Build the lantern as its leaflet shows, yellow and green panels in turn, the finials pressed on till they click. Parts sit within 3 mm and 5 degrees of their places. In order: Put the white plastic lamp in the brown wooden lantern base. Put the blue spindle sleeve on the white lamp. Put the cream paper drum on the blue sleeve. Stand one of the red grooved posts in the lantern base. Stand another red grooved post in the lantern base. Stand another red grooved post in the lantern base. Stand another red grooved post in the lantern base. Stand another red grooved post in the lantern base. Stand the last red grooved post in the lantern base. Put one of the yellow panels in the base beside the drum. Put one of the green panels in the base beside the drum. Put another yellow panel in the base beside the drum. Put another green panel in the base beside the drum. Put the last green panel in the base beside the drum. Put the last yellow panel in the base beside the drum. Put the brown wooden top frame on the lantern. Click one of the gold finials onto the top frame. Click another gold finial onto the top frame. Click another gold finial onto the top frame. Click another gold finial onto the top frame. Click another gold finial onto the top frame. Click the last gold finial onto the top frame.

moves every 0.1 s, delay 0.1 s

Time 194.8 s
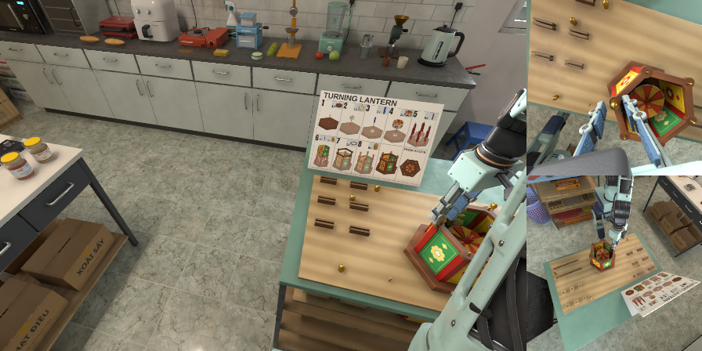C545 R610623345500600501596500529036e560511286

R495504540500490500503
R495522547500489500500
R495533549500489500500
R495535548500489500500
R494535547501489500500
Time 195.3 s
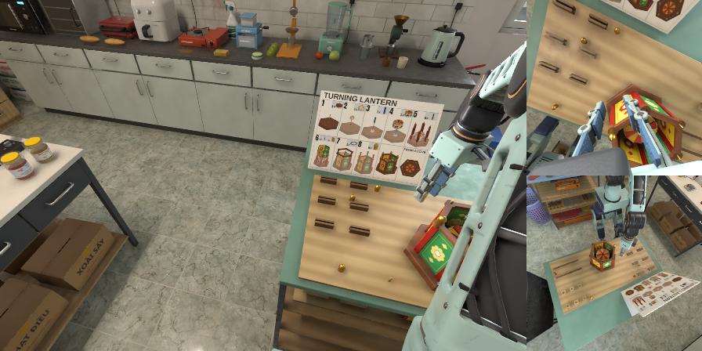C545 R608631367500600500589500546039e565525303

R494535547501489499500
R495536548501488499500
R495536548501488500500
R495535546501489500500
R496533543502490499500
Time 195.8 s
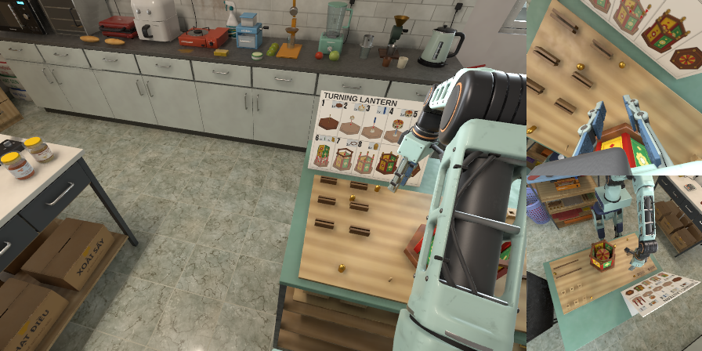C545 R604650393500600499577501564039e569550322

R496527536502492499500
R498519526502494500500
R500510514
hold
hold
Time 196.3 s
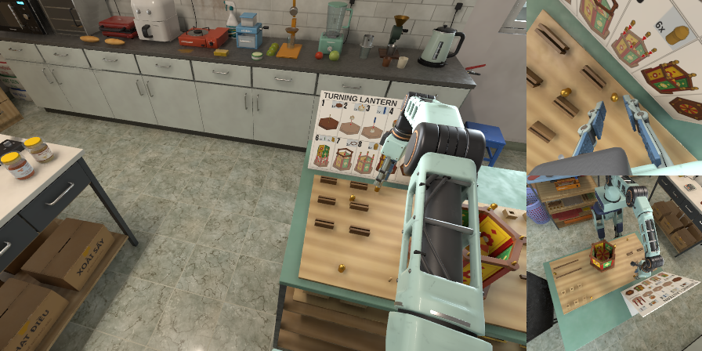C545 R602660407500600500569500573039e570567328

hold
R498507500500500499500
R497515500
R497522500
R500524500
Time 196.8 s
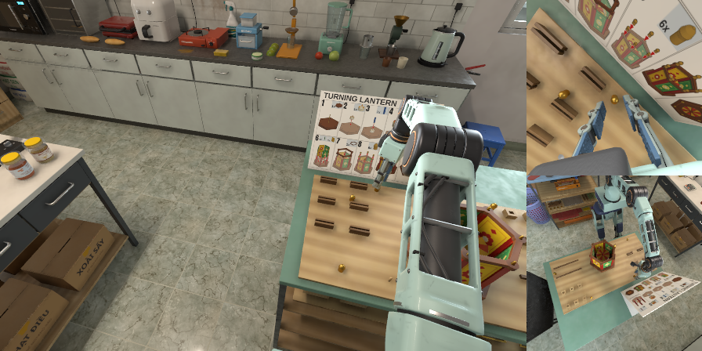C545 R602664407501600500569499573039e570569329

R500516500
hold
hold
R500500500500500500470
hold
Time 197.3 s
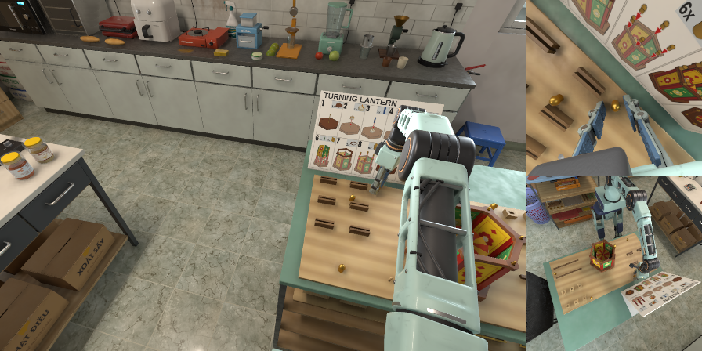C545 R602670407501600500569499573039e570571330

hold
hold
hold
hold
hold
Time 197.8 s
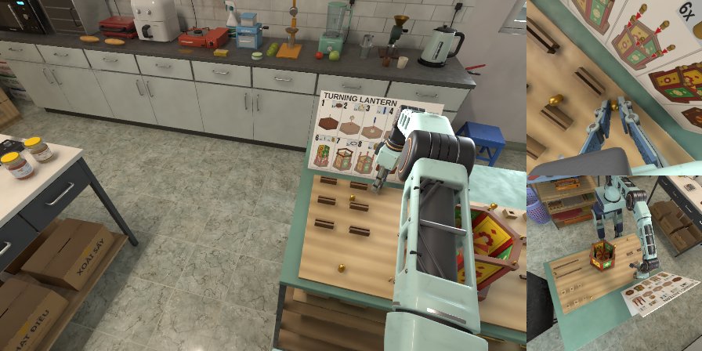C545 R602670407501600500569499573017e570571330

hold
R501485499
R502469495
R507458484
R513457472
R518457464e501451477
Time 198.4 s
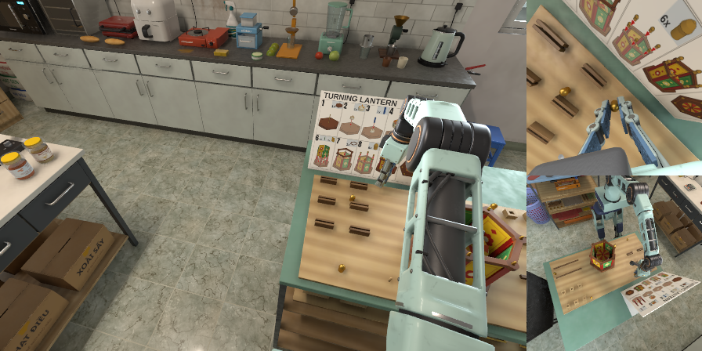C545 R604657402501600501569498572017e570555324

R519458459
R520460458
R520461459
R520461459
R520462458
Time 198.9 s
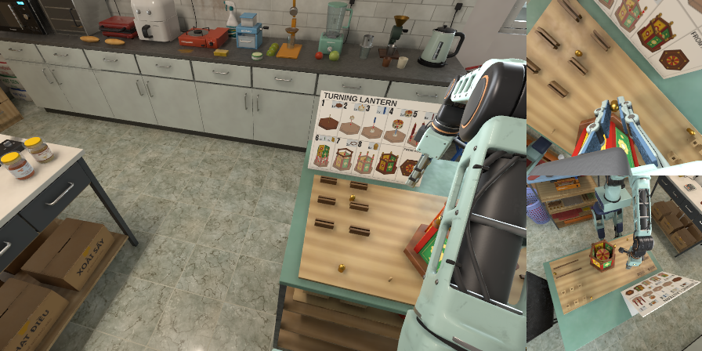C545 R615634381501600501569498572017e571531308

R521466457
R521473458
R516491468
R510508482
R504511493
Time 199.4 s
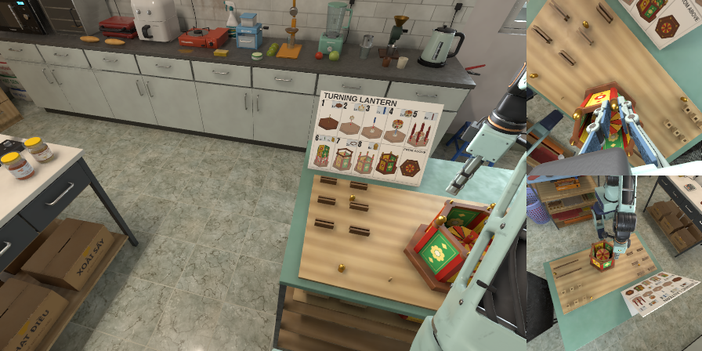C545 R625622361501600501569499572017e573522296

hold
R500500500500500500500
hold
hold
R500501500
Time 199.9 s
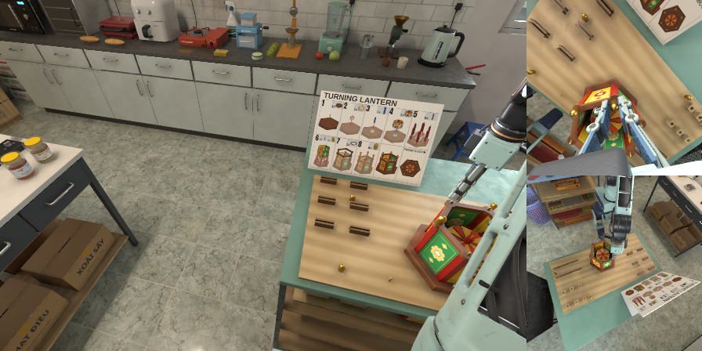C545 R626624360500600500569500572017e573522296

R499502500
R499504500
R500506500
R500506500
R500506500
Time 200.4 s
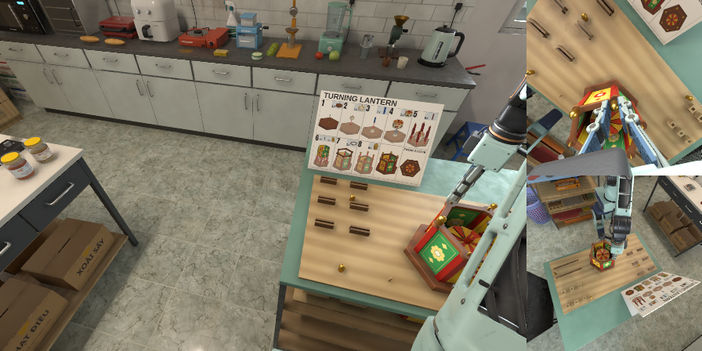C545 R625626360500600500569500572017e573523297

R500506500
R500506500
hold
R500501500
hold
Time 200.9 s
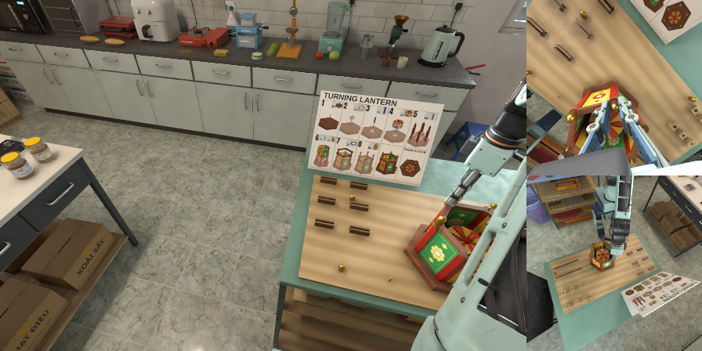C545 R625629360500600500569500572017e574524297

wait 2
R500502500
R500504500
R500507499
R500509499
R500512500
R499514500
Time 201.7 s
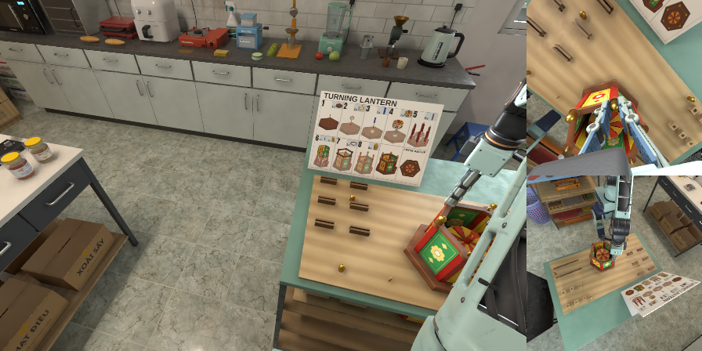C545 R626629360501600501569499572017e574524298

R499513500
hold
R499509499
hold
hold
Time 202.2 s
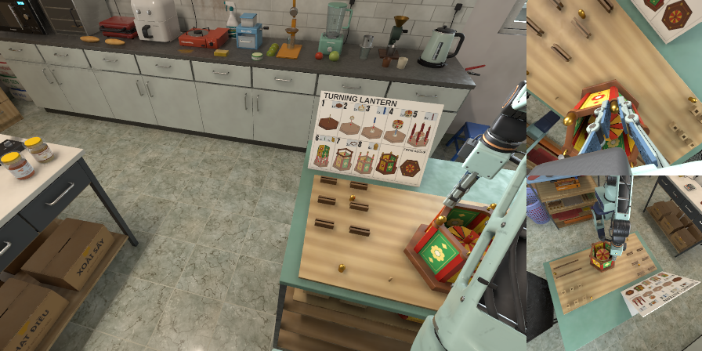C545 R626631360501600501569499572017e574524298

R500505499
R499502499500500501519
R499501499
hold
hold
R500499500
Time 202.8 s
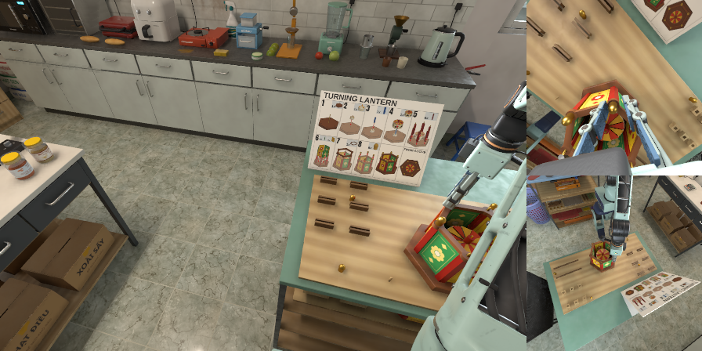C545 R625631360500600501569499572035e574524297

R500487500
R498473499
R488466495
R475471491500500500503
R461490485
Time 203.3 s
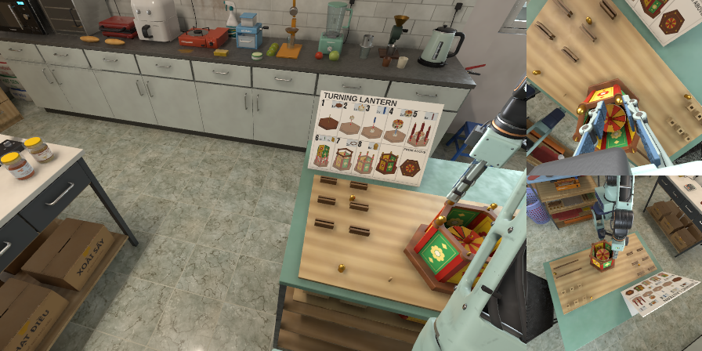C545 R620618357500600501569499572036e569517292

R452510481
R450523481
R453528482
R454532482
R455533483
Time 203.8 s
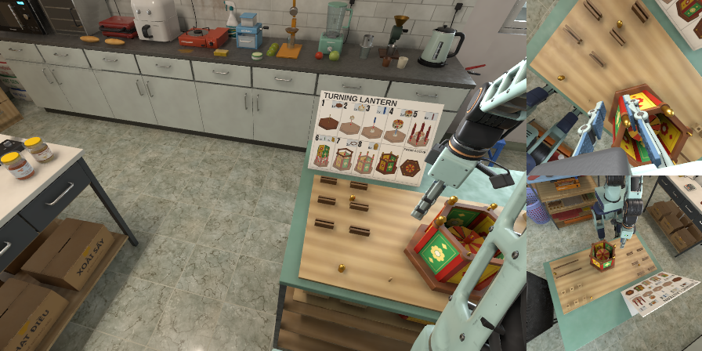C545 R594630347501600501569499572039e558510283

R455534483
R456533483
R456533482
R456534482
R457533483
